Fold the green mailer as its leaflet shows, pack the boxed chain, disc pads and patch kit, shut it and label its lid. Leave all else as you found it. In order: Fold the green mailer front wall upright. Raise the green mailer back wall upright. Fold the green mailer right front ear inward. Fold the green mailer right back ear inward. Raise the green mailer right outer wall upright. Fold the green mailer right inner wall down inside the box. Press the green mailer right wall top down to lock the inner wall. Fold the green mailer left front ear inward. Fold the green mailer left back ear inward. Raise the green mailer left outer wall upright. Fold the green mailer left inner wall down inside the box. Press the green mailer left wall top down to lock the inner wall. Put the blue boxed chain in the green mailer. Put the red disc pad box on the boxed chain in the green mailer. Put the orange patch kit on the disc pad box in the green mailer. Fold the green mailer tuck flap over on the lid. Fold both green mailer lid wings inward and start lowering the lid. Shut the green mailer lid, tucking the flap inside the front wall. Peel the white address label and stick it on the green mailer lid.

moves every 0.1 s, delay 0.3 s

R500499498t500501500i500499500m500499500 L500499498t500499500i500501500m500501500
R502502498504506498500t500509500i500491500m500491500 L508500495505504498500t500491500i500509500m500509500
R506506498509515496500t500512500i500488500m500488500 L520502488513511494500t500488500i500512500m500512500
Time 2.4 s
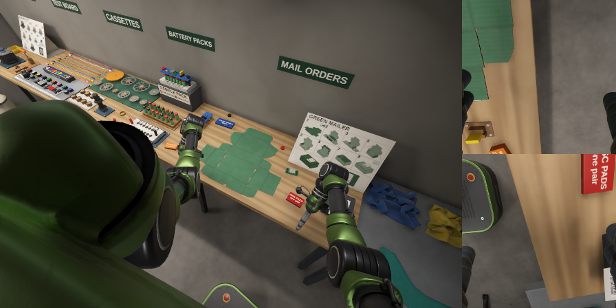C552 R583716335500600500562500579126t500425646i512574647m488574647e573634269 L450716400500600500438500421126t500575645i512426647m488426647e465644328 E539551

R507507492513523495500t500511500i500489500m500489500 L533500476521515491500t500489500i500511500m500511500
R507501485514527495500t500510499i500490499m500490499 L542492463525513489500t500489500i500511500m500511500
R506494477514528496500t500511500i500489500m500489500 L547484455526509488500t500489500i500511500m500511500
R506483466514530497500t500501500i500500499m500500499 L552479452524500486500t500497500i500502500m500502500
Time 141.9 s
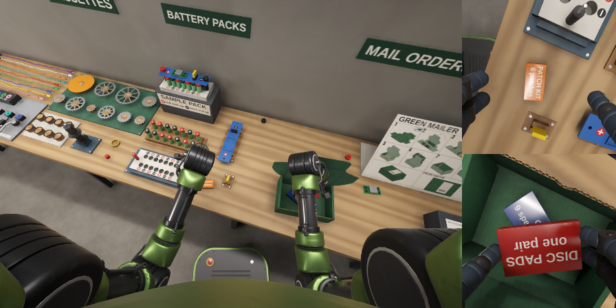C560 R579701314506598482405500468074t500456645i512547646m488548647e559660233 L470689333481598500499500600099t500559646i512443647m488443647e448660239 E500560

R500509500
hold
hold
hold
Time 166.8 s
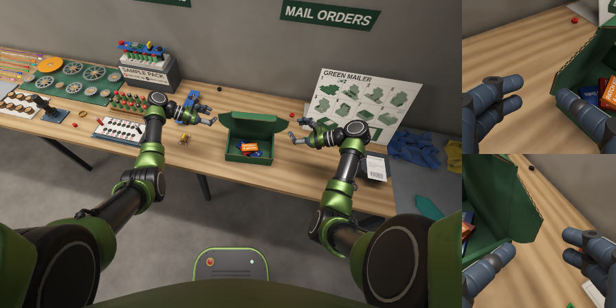C560 R572681381451548572570472566046t500468645i512531647m488531647e573654272 L480681397567555550559502419032t500525646i512476646m488476646e442641298 E500560

R499499499
hold
R500499499500500499500
hold
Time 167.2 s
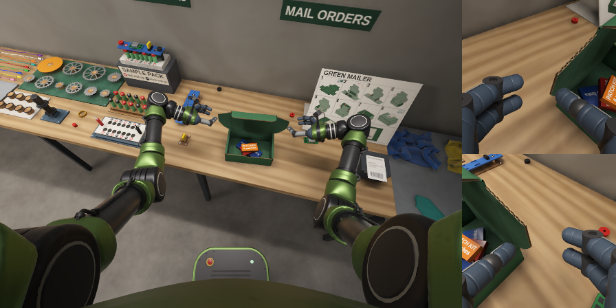C561 R572681384448554566578499562046t500468645i512531647m488531647e577650280 L480681397567555550559502419032t500525646i512476646m488476646e442641297 E500560

hold
R486499503501500500500t500504500i500495500m500496500 L513499498501499500500
R473499507502499500500t500505500i500494500m500495500 L527499497502499500500
R460499510503498499500t500505500i500494500m500495500 L541500496504499500500
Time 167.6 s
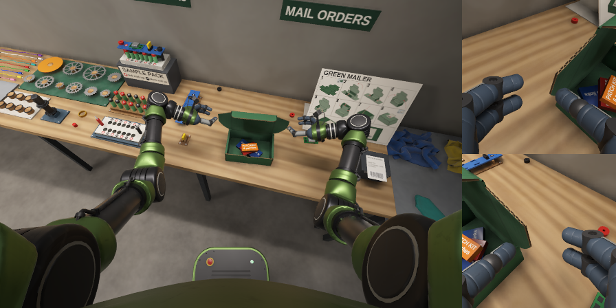C560 R572681385449554566578498562046t500468645i512531647m488531647e577650280 L480681397567554550559502419032t500525646i512476646m488476646e442641298 E500560

R457499512504498499500t500501500i500499500m500499500 L544500496504499499500
R464499509503500499500t500507498i500494498m500494499 L537500497503498499500
R475499505502504500500t500502500i500499500m500498500 L525500497502494500500
R487499500499515499500t500507499i500494499m500495499 L512500496499484501500
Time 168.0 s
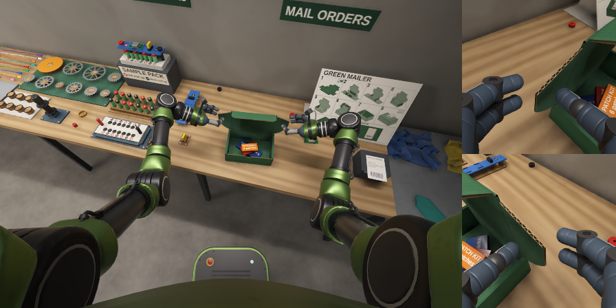C560 R562681387448553567577496563036t500473645i512525647m488526647e574651280 L490681397567553552560504420032t500525646i512476646m488476646e445642296 E500560

R494498496497526499500t500498501i500501500m500501500 L504498494497474502500
R497498492495533500500t500499500i500501500m500501500 L500498491495468502500
R497497491494534500500t500497501 L500497490495466501500
R496498492494534500500 L500498492494466501500
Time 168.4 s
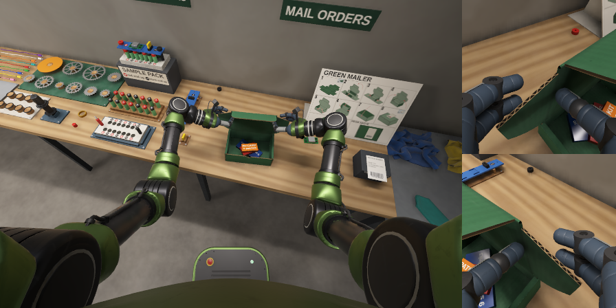C561 R554681389456553572584495555028t500477645i512522646m488523646e569653277 L498681396559553560569505428032t500525646i512476646m488476646e449646290 E500560

R495498493493534500500 L502498493493466501500t500499500m500501500
R491499490490531504500m500498500 L506499488489469499500m500502500
R484500485487527509500 L511499481485472495500
R475499483487522514500m500497500 L519499477484477490500t500498500m500503500
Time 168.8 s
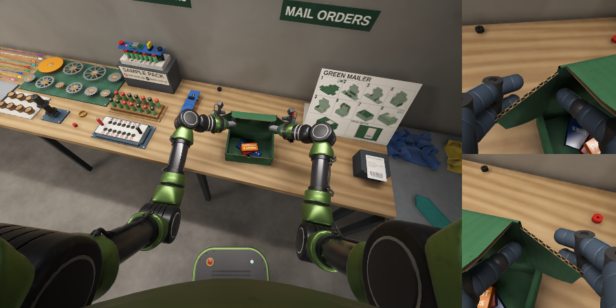C560 R554681388489560579599497516033t500474645i512523646m488526646e563658264 L498681395530560575592503461034t500527646i512476646m488474647e453654276 E500560

R469499483490518517500m500496500 L525499476486482486500t500499500
R475498488494512513500m500494500 L521499482491489489500t500501500m500506499
Rm500492499 Lt500501500m500508498
Rm500492498 Lm500508498
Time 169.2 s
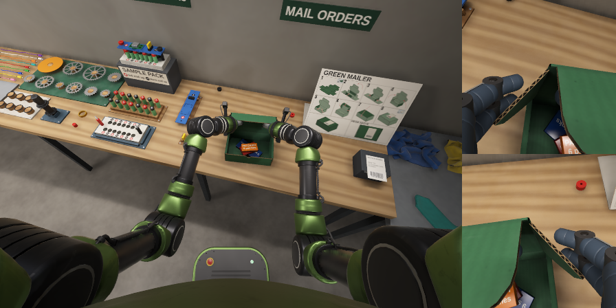C560 R549681383506571570598508483034t500474646i512523646m488529647e559659256 L502681388510571570599492494034t500525646i512476646m488471648e455656268 E500560

Rm500492498 Lm500508498
L500500499500500500500m500508498
Rm500493498 Li500501500
Rm500493498 Lm500507498
